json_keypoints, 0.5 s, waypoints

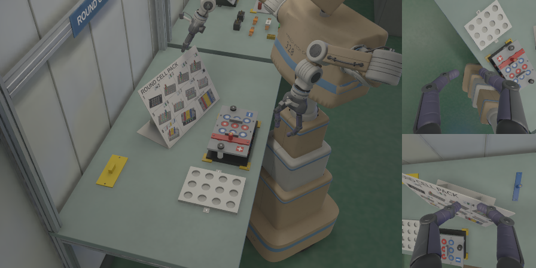R 420 -393 315, 39 -16 -91, -70 -69 -18, 30, tips 0 -24 146, 0 23 146. L 358 260 336, 25 -1 -97, 20 -98 6, 38, tips 0 28 146, 0 -27 146. Base. Camera 1124 1054 1369, -34 -62 -71, -88 47 0
{"right": {"points": [372.5, -374.8, 423.6, 437.4, -376.0, 319.6, 402.3, -410.9, 310.3], "thumb": [0.0, -23.8, 145.6], "index": [0.0, 23.2, 146.5]}, "left": {"points": [329.1, 260.8, 452.6, 364.3, 231.8, 337.9, 352.7, 288.6, 334.7], "thumb": [0.0, 27.8, 146.4], "index": [0.0, -26.9, 146.1]}, "base": [0.0, 0.0, 0.000]}

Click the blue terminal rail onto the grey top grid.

{"right": {"points": [372.8, -490.5, 371.6, 414.3, -510.2, 257.9, 364.3, -516.5, 252.0], "thumb": [0.0, -23.5, 145.7], "index": [0.0, 23.4, 145.9]}, "left": {"points": [330.5, 260.0, 453.0, 364.5, 231.7, 337.8, 352.8, 288.5, 335.0], "index": [0.0, -27.7, 146.1]}}
